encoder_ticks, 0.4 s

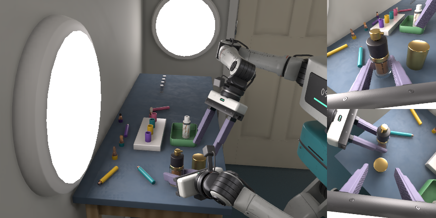R joints 98 40 -89 124 -106 77 62, 462 -73 94, 44 21 -87, 43 -91 -1, 70. L joints 40 26 -41 92 -99 51 -38, 563 -26 26, 32 -85 -42, -93 -36 0, 43. Torso joints 228. Base. Camera 703 761 590, -12 -91 -40, -99 12 2
3164,2501,1037,3455,838,2921,2749,70,2503,2344,1579,3092,919,2624,1612,43,228,0,0,2048

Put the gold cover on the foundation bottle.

3149,2535,1030,3480,820,2878,2682,70,2503,2345,1579,3093,918,2624,1613,33,228,0,0,2048
